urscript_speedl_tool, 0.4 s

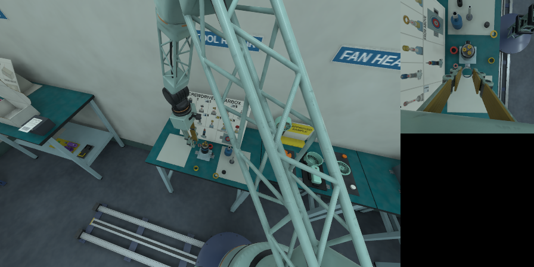R -41 744 519, 18 98 -5, -39 3 -92, 36. Camera 864, 0 79 61, 100 0 0

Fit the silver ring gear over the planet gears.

speedl(in_tool([0.051, -0.005, -0.062, 0.05, -0.10, -0.53]), a=5)
rq_move(219)
